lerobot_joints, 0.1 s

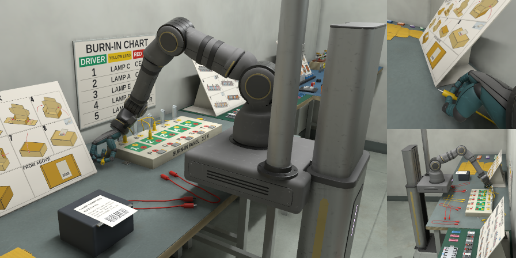R joints -14 59 -17 90 -92 -56 86, 504 151 14, -32 37 -87, 76 65 0, 0, tips 15 29 90, 15 47 92, 6 37 56. Torso joints 584. Base. Camera -308 905 499, 51 -80 -32, -84 -54 2
{"j1.pos": -14.2, "j2.pos": 59.5, "j3.pos": -17.5, "j4.pos": 90.5, "j5.pos": -92.4, "j6.pos": -56.1, "j7.pos": 86.0, "grip.pos": 0, "thumb_x.pos": 14.8, "thumb_y.pos": 29.1, "thumb_z.pos": 90.1, "index_x.pos": 15.4, "index_y.pos": 47.4, "index_z.pos": 91.6, "middle_x.pos": 5.6, "middle_y.pos": 36.6, "middle_z.pos": 56.5, "t1.pos": 583.9, "forward.pos": 0.0, "left.pos": 0.0, "turn_left.pos": 0.0}

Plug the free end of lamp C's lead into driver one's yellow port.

{"j1.pos": -15.0, "j2.pos": 56.1, "j3.pos": -18.3, "j4.pos": 92.4, "j5.pos": -93.9, "j6.pos": -56.6, "j7.pos": 87.8, "grip.pos": 0, "thumb_x.pos": 16.9, "thumb_y.pos": 46.8, "thumb_z.pos": 78.6, "index_x.pos": 19.5, "index_y.pos": 29.5, "index_z.pos": 78.9, "middle_x.pos": 5.5, "middle_y.pos": 36.6, "middle_z.pos": 54.8, "t1.pos": 583.9, "forward.pos": 0.2, "left.pos": 0.1, "turn_left.pos": 0.0}
